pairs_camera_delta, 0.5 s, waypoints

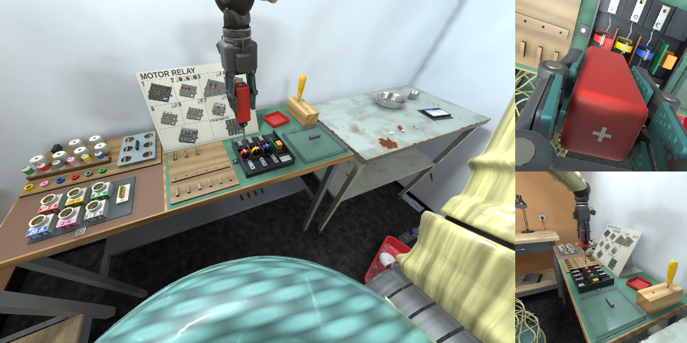R -47 -206 509, 0 67 74, 92 -29 26, 42. Camera 482, 0 -67 -74

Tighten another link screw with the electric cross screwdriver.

position x=+19 y=+49 z=-17 rotation rx=-0.5 ry=+1.2 rz=+0.8 grip=-10
